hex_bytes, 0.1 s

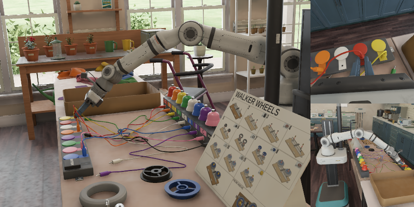R -349 438 1542, -69 71 -9, -13 0 99, 11. Base. Camera 1302, -1 26 97, 100 4 0

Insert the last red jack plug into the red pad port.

7E57FC819800800800FF8800800800
